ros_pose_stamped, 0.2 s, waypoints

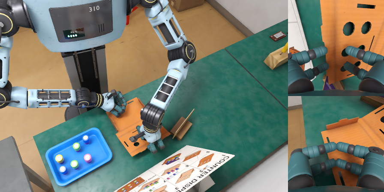R 236 112 17, 13 84 -53, 99 -16 0, 0, tips 19 -6 108, 19 7 108, -19 6 106, -19 -7 106. L 457 140 46, 9 2 -100, -98 -17 -9, 30, tips 19 24 109, 19 -22 108, -19 -22 108, -19 24 109. Base. Camera 749 -89 974, -47 27 -84, 37 92 9
right_pose: {position: {x: 0.2361, y: 0.1120, z: 0.0167}, orientation: {x: -0.667, y: -0.568, z: -0.366, w: 0.314}}
right_gripper: {position: 0.0000}
right_thumb: {thumb_x: 0.0186, thumb_y: -0.0056, thumb_z: 0.1085}
right_index: {index_x: 0.0186, index_y: 0.0075, index_z: 0.1084}
right_middle: {middle_x: -0.0186, middle_y: 0.0059, middle_z: 0.1061}
right_ring: {ring_x: -0.0186, ring_y: -0.0072, ring_z: 0.1062}
left_pose: {position: {x: 0.4569, y: 0.1398, z: 0.0456}, orientation: {x: -0.765, y: 0.642, z: -0.029, w: 0.035}}
left_gripper: {position: 0.0300}
left_thumb: {thumb_x: 0.0188, thumb_y: 0.0239, thumb_z: 0.1090}
left_index: {index_x: 0.0186, index_y: -0.0223, index_z: 0.1078}
left_middle: {middle_x: -0.0186, middle_y: -0.0221, middle_z: 0.1078}
left_ring: {ring_x: -0.0186, ring_y: 0.0236, ring_z: 0.1090}
base: {forward: 0.0000, left: 0.0000, turn_left: 0.000}

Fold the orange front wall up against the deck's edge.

right_pose: {position: {x: 0.2366, y: 0.1096, z: 0.0057}, orientation: {x: -0.669, y: -0.567, z: -0.366, w: 0.313}}
right_thumb: {thumb_x: 0.0186, thumb_y: -0.0031, thumb_z: 0.1073}
right_index: {index_x: 0.0186, index_y: 0.0055, index_z: 0.1075}
right_middle: {middle_x: -0.0186, middle_y: 0.0045, middle_z: 0.1073}
right_ring: {ring_x: -0.0186, ring_y: -0.0050, ring_z: 0.1077}
left_pose: {position: {x: 0.4669, y: 0.1412, z: 0.0397}, orientation: {x: -0.766, y: 0.643, z: 0.003, w: -0.001}}
left_gripper: {position: 0.0247}
left_thumb: {thumb_x: 0.0188, thumb_y: 0.0240, thumb_z: 0.1091}
left_index: {index_x: 0.0186, index_y: -0.0170, index_z: 0.1055}
left_middle: {middle_x: -0.0186, middle_y: -0.0169, middle_z: 0.1055}
left_ring: {ring_x: -0.0186, ring_y: 0.0238, ring_z: 0.1091}
base: {forward: 0.0003, left: -0.0002, turn_left: 0.000}
